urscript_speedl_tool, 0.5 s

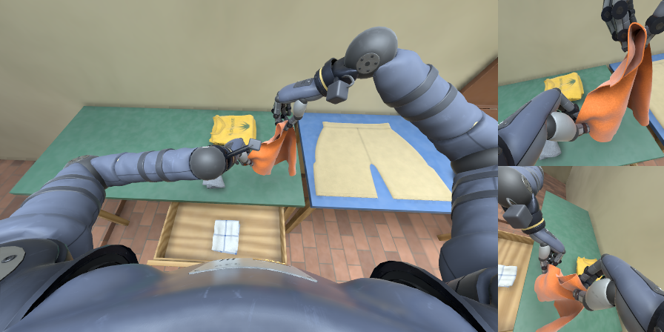R 97 331 338, -5 100 -6, -87 -1 50, 0, tips 16 41 124, 21 56 126, 4 56 125, -13 50 122, -27 51 109. L 3 460 307, 45 89 6, 12 0 -99, 0, tips 15 -39 126, 22 -51 126, 4 -52 127, -13 -47 122, -27 -49 109. Base. Head 3 58. Camera 1525, 0 85 53, 100 0 0

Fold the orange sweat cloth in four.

speedl(in_tool([-0.009, -0.029, 0.035, -0.06, 0.14, 0.52]), a=5) # right
rq_move(254) # right
set_thumb([0.000, 0.000, 0.000]) # right
set_index([0.000, 0.000, 0.000]) # right
set_middle([0.000, 0.000, 0.000]) # right
set_ring([0.000, 0.000, 0.000]) # right
set_little([0.000, 0.000, 0.000]) # right
speedl(in_tool([-0.009, -0.014, -0.094, -0.07, -0.21, 0.15]), a=5) # left
rq_move(255) # left
set_thumb([0.000, 0.000, 0.000]) # left
set_index([0.000, 0.000, 0.000]) # left
set_middle([0.000, 0.000, 0.000]) # left
set_ring([0.000, 0.000, 0.000]) # left
set_little([0.000, 0.000, 0.000]) # left
set_base([0.000, 0.000, 0.000])
set_head([0.00, 0.00])
